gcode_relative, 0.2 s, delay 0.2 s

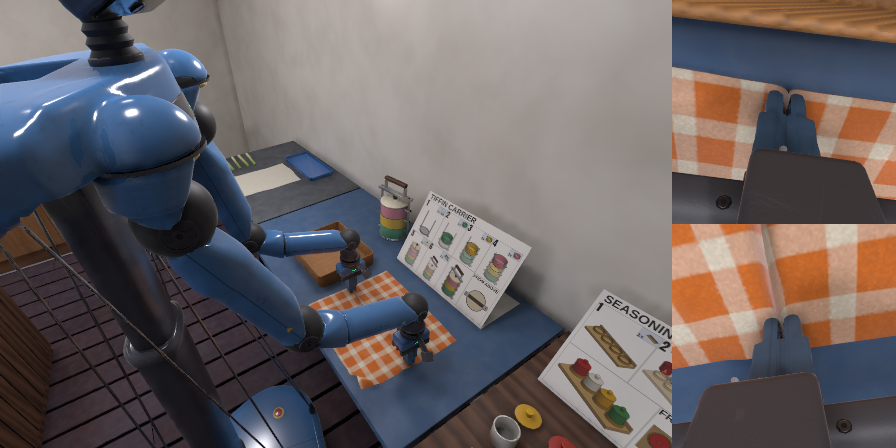R 520 -130 834, 1 0 -100, 98 19 1, 3. L 453 202 834, 0 1 -100, 98 18 0, 3. Base. Camera 197 -673 1749, 20 80 -57, 96 -28 -6

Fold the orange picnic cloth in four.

T1 G91 G1 X0.1 Y0.4 Z29.4 A0.0 B0.0 C0.0 S4.4
T2 G91 G1 X0.7 Y0.9 Z28.4 A0.0 B0.0 C0.0 S0.0
